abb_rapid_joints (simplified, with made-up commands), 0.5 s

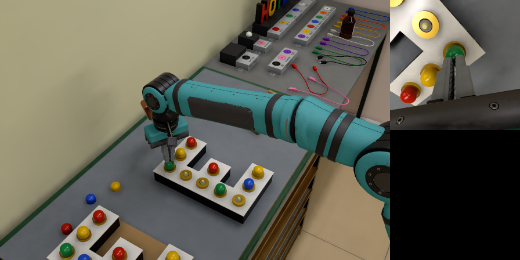R joints 0 23 80 0 77 26, 882 3 100, 0 0 -100, 44 90 0, 4. Camera 309 613 927, 46 -59 -66, -80 -60 -2
MoveAbsJ [-0.2,22.9,80.2,0.0,76.5,26.4], v10, fine, tool0;
g_MoveTo 4.5;

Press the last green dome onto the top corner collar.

MoveAbsJ [-0.1,23.1,81.0,0.0,75.5,26.3], v20, fine, tool0;
g_MoveTo 7.3;
